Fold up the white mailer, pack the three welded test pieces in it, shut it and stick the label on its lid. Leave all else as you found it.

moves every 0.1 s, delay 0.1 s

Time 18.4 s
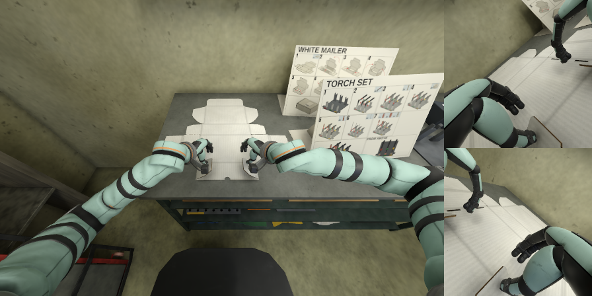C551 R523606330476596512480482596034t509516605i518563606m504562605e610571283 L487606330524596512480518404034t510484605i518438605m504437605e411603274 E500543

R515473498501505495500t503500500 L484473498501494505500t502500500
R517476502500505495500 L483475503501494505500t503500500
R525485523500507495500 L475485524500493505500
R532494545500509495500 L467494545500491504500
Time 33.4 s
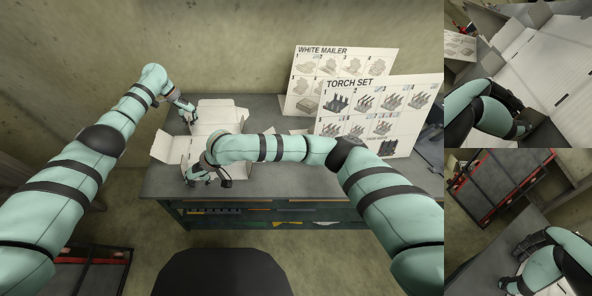C551 R482617308508600502400508497033t513516605i518562605m504562605e574570303 L465605372492599494400492497006t513470605i518450605m504452605e431563306 E500543

Lt500494500i500505500m500505500
Ri499501500 Lt500500499i500505500m500500499
L500498497502500500500t500495498i500502499m500502498
L501499493506500501500t501489496i500504498m500504498
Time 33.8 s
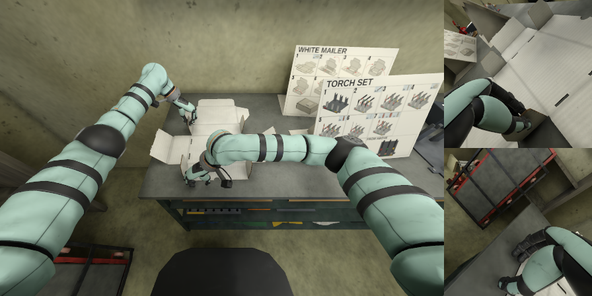C551 R482617308508600503400508497033t513516605i518562605m504562605e574570304 L465605372492599494400492497001t513468606i518455606m503455606e431563306 E500543

L501498487509501501500t501484495i499506497m500506498
L501497483511501500500t502484494i499507497
L502498482512501500500
L502500481512501500500m501506497
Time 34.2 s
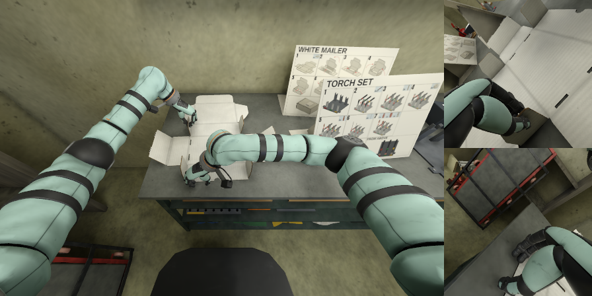C551 R482617308508600502400508497033t513516605i517562605m504562605e574570303 L465604369490599507400491497000t512466605i517455605m503455606e420572301 E500543

R501500501m499502501 L502502481512502500500i500508496
L502504481513502500500e485524481
Rm498503501 L501507482511501500500
L501508483507501500500
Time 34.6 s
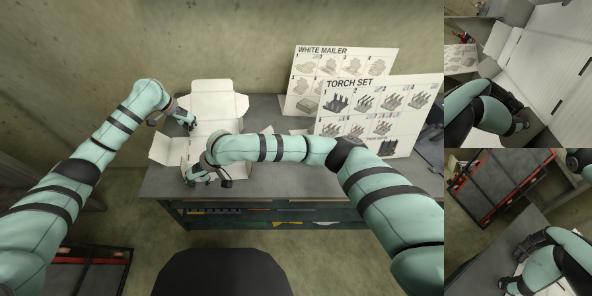C551 R482617308508600502400508497033t513516605i517562605m505561605e574570303 L466605362490596528400491497000t511466604i518455605m504456605e411581293 E500543

L501510485
Ri501501501m498503501 L501512487
Rm498504501 L500513489
Rm497504501 L500513491t505485495m500504498
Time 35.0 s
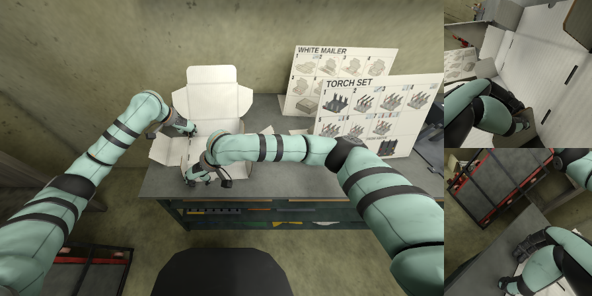C551 R482617308508600503400508497033t513516605i517562605m504561605e574570304 L467608356490593534400491497000t511466604i518455605m504456605e407587288 E500543

Ri501501500 L500512493
L501511494
L501511495500500500500
Ri501502500 L500511497
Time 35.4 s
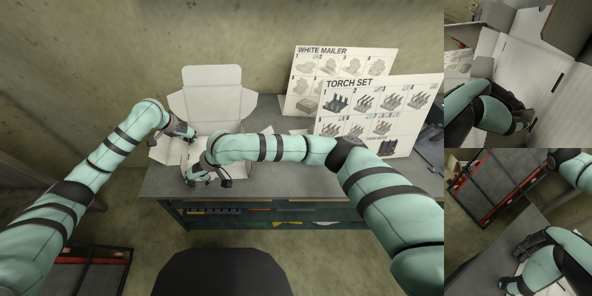C551 R482617308508600502400508497034t513516605i518562605m503563605e574570304 L467612353491593534400491497000t512466605i518455605m504456605e406589285 E500543

L500510498
L500510499
Rm499502501 L500510499
Ri500501500
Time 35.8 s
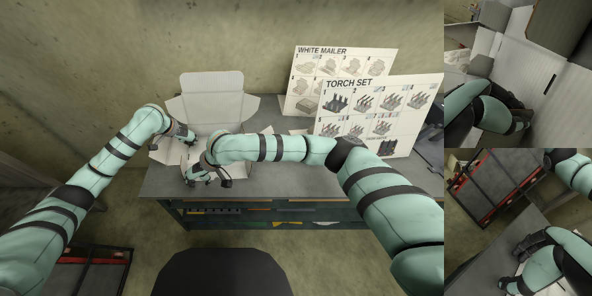C551 R482617308508600503400508497034t513516605i518563605m503563605e574570304 L467616353491593535400491497000t512466605i518456604m504457605e406592283 E500543

Rm500502501 Lt502485494i499507498m500504499
hold
hold
R501501501500499499500i499500500m500502500
R501501501500497499500
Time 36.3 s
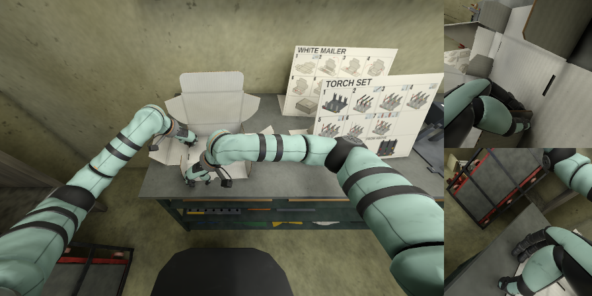C551 R482617308508600503400508497034t513516605i518563605m503563605e573570304 L467616353491593535400491497000t512468605i517457604m503457605e406592284 E500543

R501500503m500501500
R501499505
R501494506502500500500
R501488506504500500500
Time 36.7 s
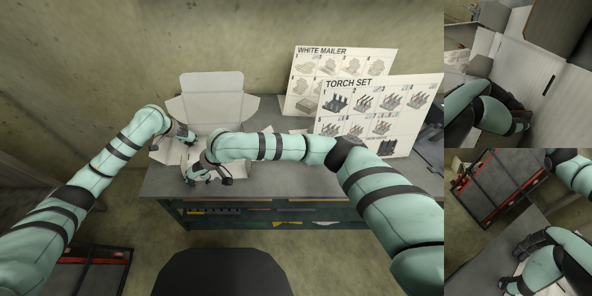C551 R482617309508600503401508494035t513516605i518563605m504564605e573570304 L467616353491593535400491497000t511468605i517457604m503457605e406592284 E500543

R500482508505500500500i500499500m499499500
R500479510507500500500
R499478513509500500500m498499500
R499480514509500500500m498499500
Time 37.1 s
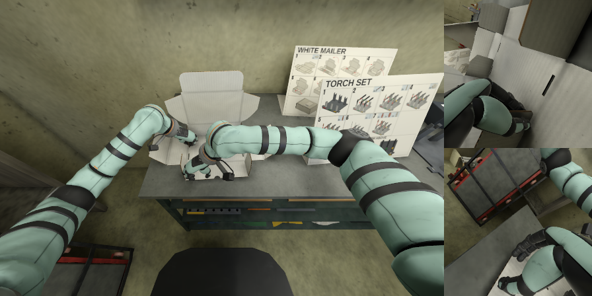C551 R482609312508599511401509493034t513516605i517562605m504564605e574566306 L467616353491593535400491497000t511468605i517457604m503458605e406592284 E500543

R499483513509500501500
R500486513510500501500
R500491513509500500500
R499495513509499500500
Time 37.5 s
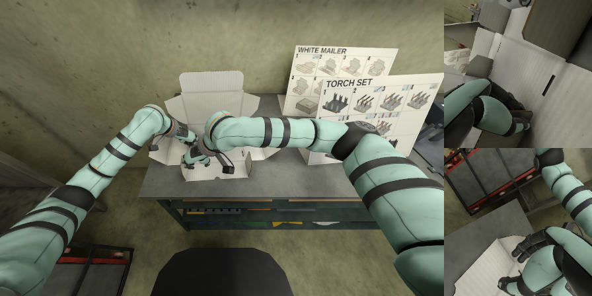C551 R482603319507597525401509494034t513516605i517562605m503563605e574561306 L467616352491593535400491497000t511468605i517457604m503458605e406592283 E500543

R499497513508499501500
R500498511507499501500 L499507499500500500500
R500499509506500500500 L497507497506499501500
R499500507 L496506495512498501500
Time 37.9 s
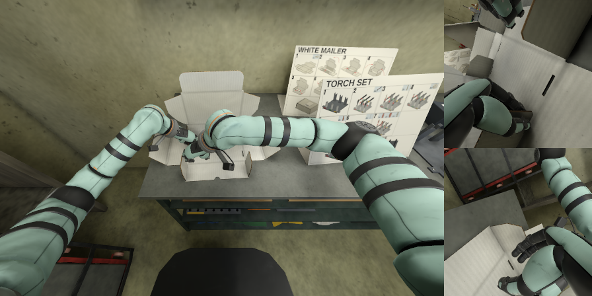C551 R481602324506593536401509494034t513516605i518562605m503563605e574561306 L467616352491593537400492496000t511468605i517457604m503458605e406592283 E500543

R499499504501500500500 L496506494514499501500
L497505495515501501500
L498505497516502502500e501519479
L499505497516501502500
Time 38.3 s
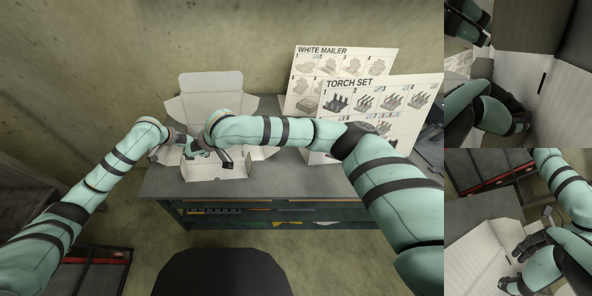C551 R481602326506593537401509494034t513516605i517562605m503563605e574561306 L466616351490582556400492494000t511468605i517457604m503457606e403597275 E500543

L499504498510500501500
L499504500503500501500
hold
hold
R501503483494500500500 L499503500493499500500
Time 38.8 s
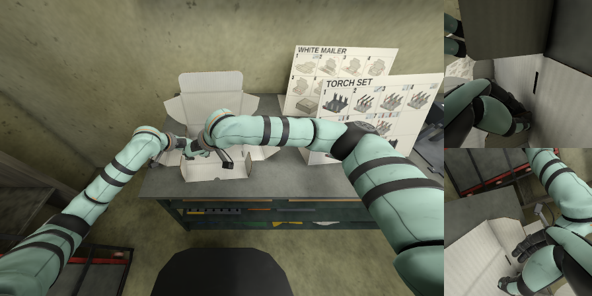C551 R481602326506592538401509494034t513516605i518562605m503563605e573561306 L466616351490575566401492494000t511468605i517457604m503457606e403602270 E500543

R502507467487500499500 L498503500485498500500
R503509463484500499500 L498503501483497500500
R502512465484501499500 L498504502483498500500
R501517473485501499500e500515496 L498505502483498499500
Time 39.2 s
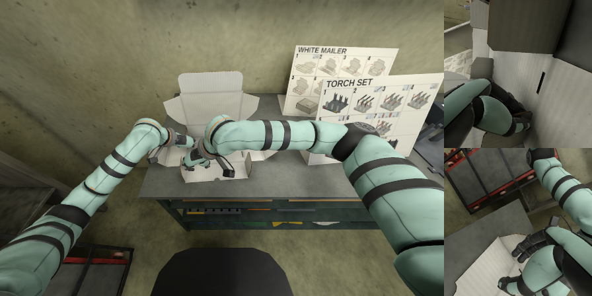C551 R482605315507597523401509493034t513516605i518562605m503563605e574562306 L465616351489584553401492493000t511467605i517457605m503457605e403598275 E500543

R501521483487501499500e499519495 L498506502484498499500
R501519492491500499500 L498507501490499500500
R500515496495500500500
R499511498
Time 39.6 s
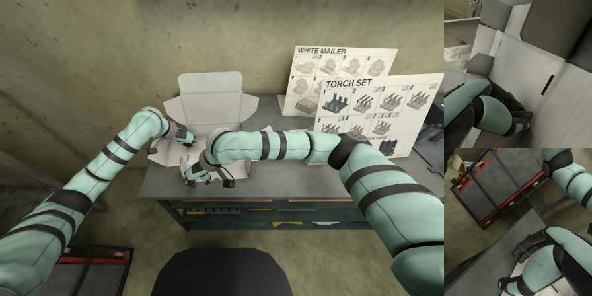C551 R482614306508600505401509493034t513516605i518562605m503563605e574568304 L465616351490593535401492493000t511467605i517457605m503457605e404593281 E500543

R499509500
hold
hold
R500502504i500502501
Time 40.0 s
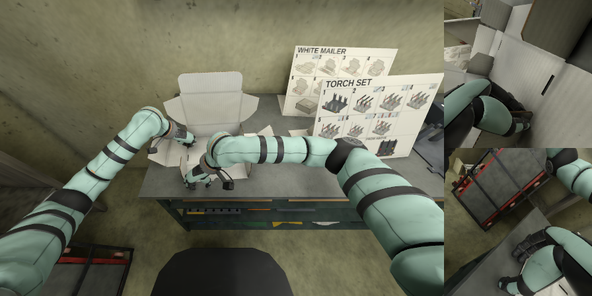C551 R482617306508600503401508493033t513516605i518561605m503562605e574571304 L465616351490593535401492492000t511467605i517457605m503457605e404593282 E500543

R500501508
R500501509
R500501508
R500501506501500499500
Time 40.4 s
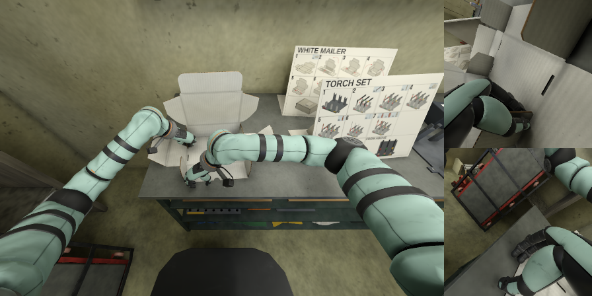C551 R482617308507600502401508492033t513516605i518561605m504562605e573571304 L465616351490593535401492492000t511467605i517457605m503457605e404593282 E500543

Ri500503500
hold
hold
R500499504m498501500
R500497504
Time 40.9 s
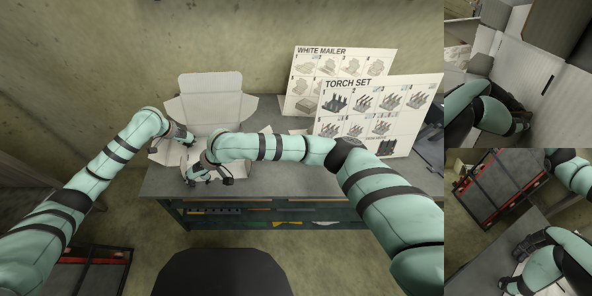C551 R482617309508600503401508492033t513516605i518563605m505562605e573571304 L465616352490593535401492492000t511467605i517457605m503457605e404593282 E500543

R500494504502500499500
R500491504503500499500i500499500m498501500
R500489505504501500500
R500487506505501501500m497501501
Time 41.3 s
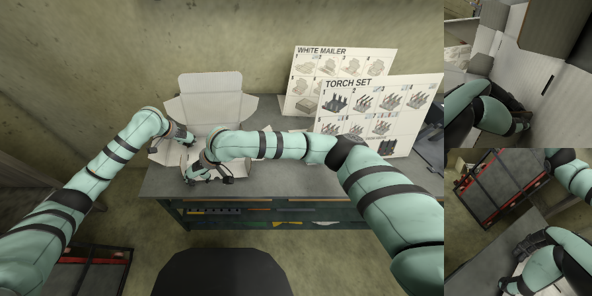C551 R482615309508600505401509491034t513516605i518564605m505563605e573569305 L465616351490593535401492492000t511467605i517457605m503457605e404593282 E500543

R500486507505501500500i500499500
R499487508504501500500m497501500
R499492507503501500500
R499496506m496501500 L499507499
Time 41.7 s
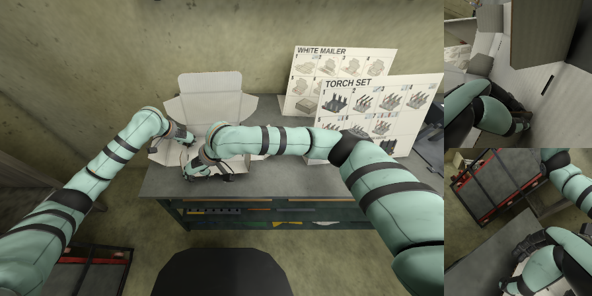C551 R482610310508599510401509491034t513516605i518563605m505562605e573566306 L465616352490593535401492492000t511467605i517457605m503457605e404593282 E500543

hold
hold
Rm496502501
R500498506502501500500m496502501
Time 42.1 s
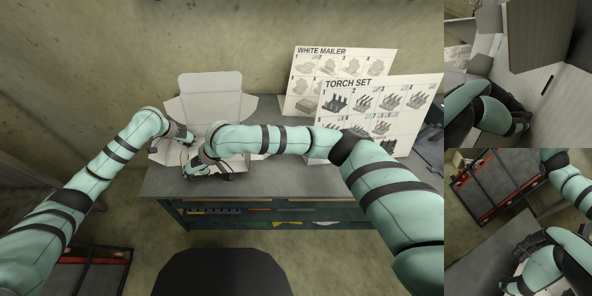C551 R482609310508599510401509491033t513516605i518563605m504562605e573565306 L465616352489593535401492492000t511467605i517457605m503457605e404593282 E500543

R500492511505500500500m495503501
R500486516508500501500
R499485520510500501500
R499489521511500500500m496505502
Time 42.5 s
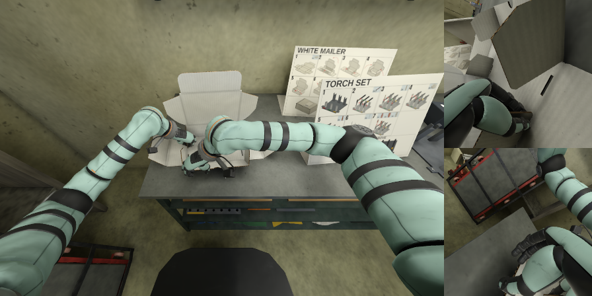C551 R481605314506598517401508490033t513516605i518563605m503560604e574563307 L465616352489593535401492492000t511467605i517456605m503457605e405593282 E500543

R500494520510501500500
R501498518509501500500m498507503
R501500517509500500500
R501502516508500500500m500507504
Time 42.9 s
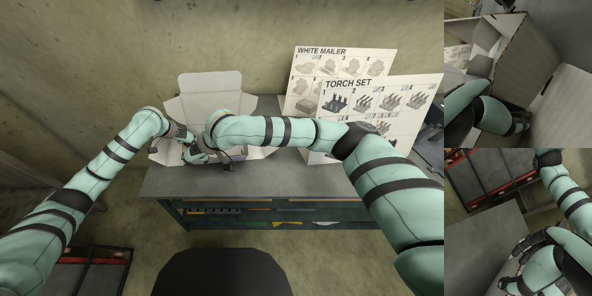C551 R481601321504595531401508490033t513516605i518563605m501561603e574561307 L465616352490593535401492492000t511467605i517457605m503457605e405593282 E500543

R500504514505501499500m500508504 L499506497505500501500
R500505511503501499500 L498506496512500502500
R501506506m501508505 L498505496514501502500
Rm501509505 L498505496515501502500e500519480
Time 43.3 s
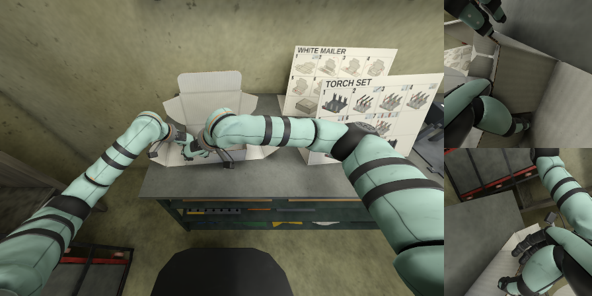C551 R480601325503592538401507491033t513516605i518563605m501561604e574561307 L465616351488588546401491491000t510467605i517456605m503456606e403595279 E500543

Rm502509505 L499505497516502502500
L499505497515502502500
Rm502509504 L499504498509501501500
R501507502m501510504
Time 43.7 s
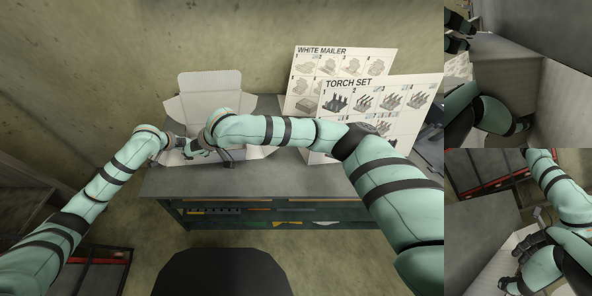C551 R480600325503592539401507491033t513516605i518563605m502561605e574561307 L465615351488576564401492491000t511467605i517456605m503456606e403602271 E500543

Rm502510504
Rm502511504
R503506500498501498500
R513499492494503498500m503511504
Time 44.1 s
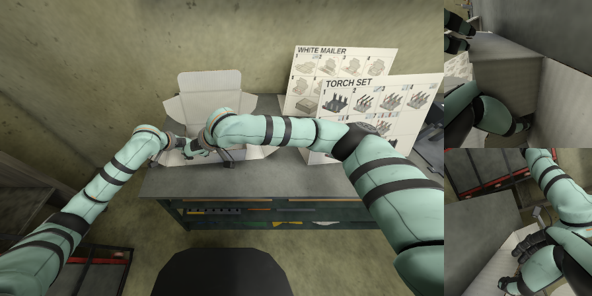C551 R481600325503592539401507491033t513516605i518563605m502562605e574561306 L465616351488576563401491491000t511467605i517456605m503456606e403602271 E500543

R526490485490507499500m503510504
R541477492491513502500m501497499 L499504499
R554473502495517505500m499492497
R560476511496520505500 L500504499503500501500
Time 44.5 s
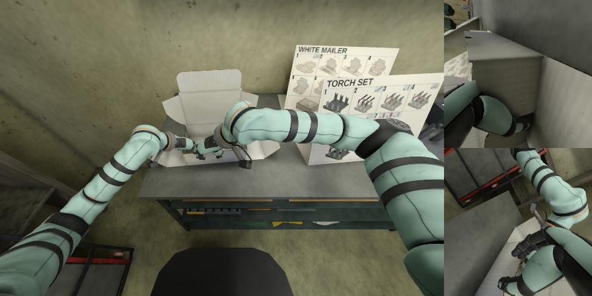C551 R495594321505596528400504505037t513516605i518563605m505569608e585557304 L465615350488576563401492492000t511467605i517456605m503456606e403602270 E500543

R560482519495521504500m499496498
R558490529494521503500
R555496536494521503500
R553500539494521503500
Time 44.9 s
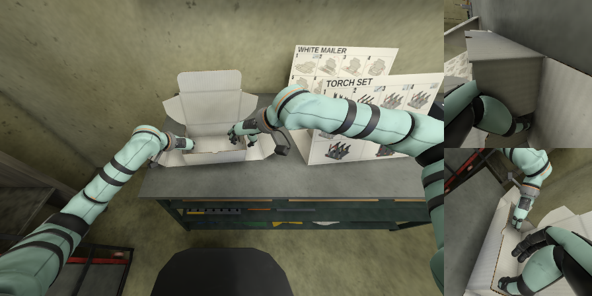C551 R520589332506598519406499535034t513516605i518563605m504563605e606551293 L465615350488576564401491491000t511467605i517456605m503456606e403602270 E500543

R552501539494521503500
R551503537494523503500
R548505534494525504500
R539507527496527505500
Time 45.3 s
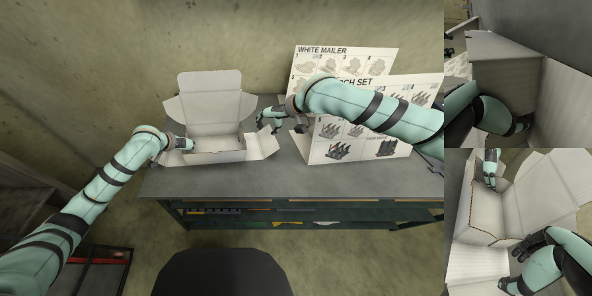C551 R543590348505600507423499564034t513516605i518563605m504563605e614549285 L465615350488576564401491491000t511467605i517456605m503456606e403602270 E500543

R530510518498529505500
R524512513499530504500
R519514510500530505500
R514521508500528507500
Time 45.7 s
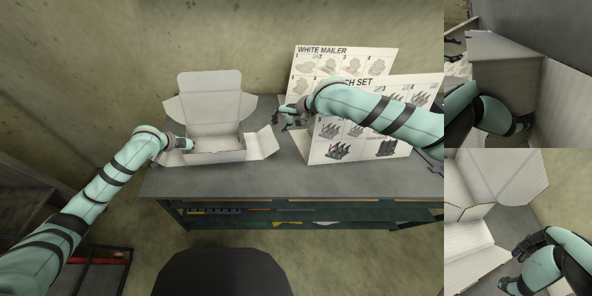C551 R556595356499600502458498591034t513516605i518563605m504563605e617550281 L465615350488576564401491491000t511467605i517456605m503456606e403602270 E500543

R509530506500525509500
R498539503500517511500
R490540499501508511500
R491525498502503507500
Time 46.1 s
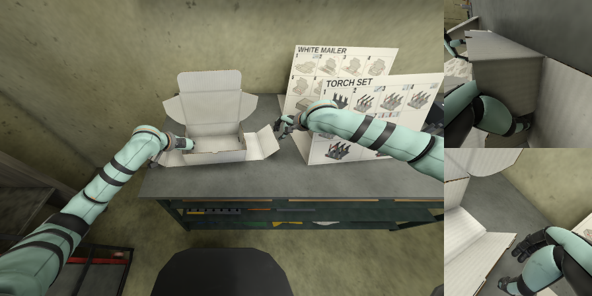C551 R558608359487599503487495599034t513516605i518563605m504563605e618557280 L465615350488576564401491491000t511467605i517456605m503456606e403602270 E500543

R495508498
hold
R498499499500500500500
R497500499500500502500
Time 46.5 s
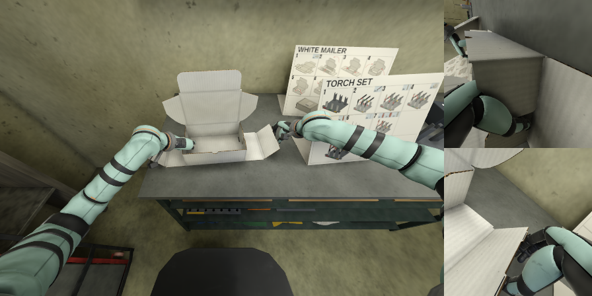C551 R556614358481598505490493599034t513516605i518563605m504563605e617562279 L465615350488576564401491491000t511467605i517456605m503456606e403602270 E500543

R491503496500503508500
R484505493501505513500
R478504493502504511500
R476501496505502506500
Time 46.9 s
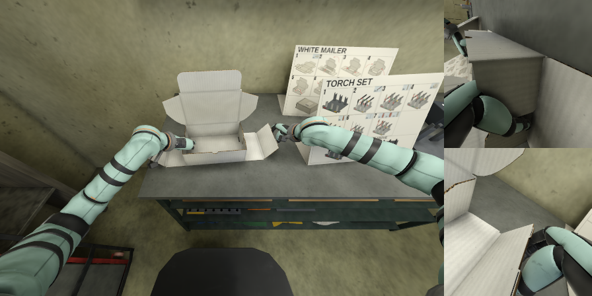C551 R551616357468595507496491600034t513516605i518563605m504563605e617566278 L465615350488576564401491491000t511467605i517456605m503456606e403602270 E500543

R481497497520499504500
R488494496534497503500
R493490495534497502500
R493487497527497500500
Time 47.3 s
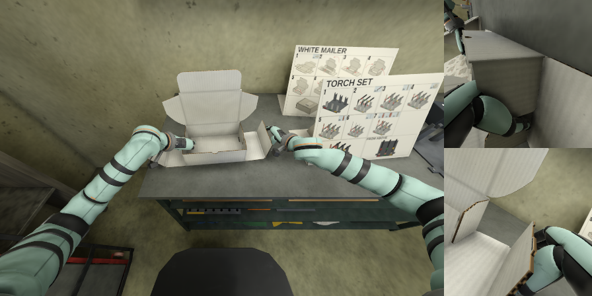C551 R544614356463585536495459591034t513516605i517563605m504563605e617578271 L465615350488576564401491491000t511467605i517456605m503456606e403602270 E500543

R490483499517492495500
R486478500510486489500
R480476500509484484500i501499500
R475477499512483482500
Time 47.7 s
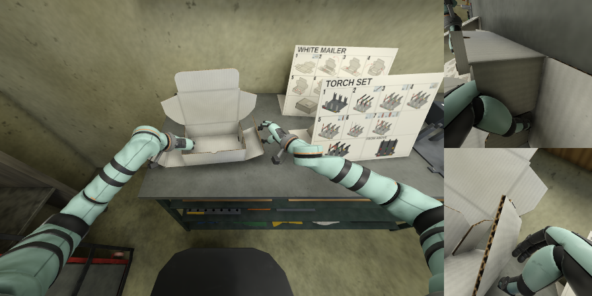C551 R540606357464579550477441577034t513516605i517563605m504563605e616583268 L465615350488576564401491491000t511467605i517456605m503457605e402602270 E500543

R472482499518482484500
R471488500521481487500i501500500
R474494501518480489500
R479498501513481489500 Lt502484494
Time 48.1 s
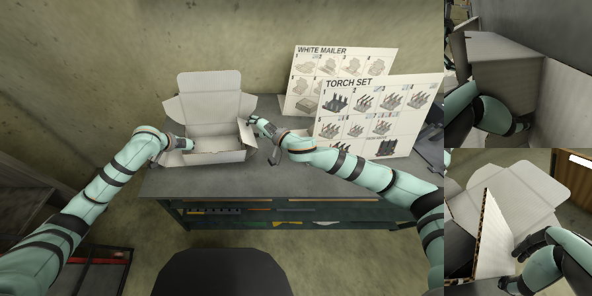C551 R530600357468573560448433553034t513516605i518562605m504563605e615578275 L465615350487576564401491491000t511467605i517456605m503457605e403602270 E500543

R481500500509483489500
R481500499505483487500
R483502499503482480500
R487505501503482473500
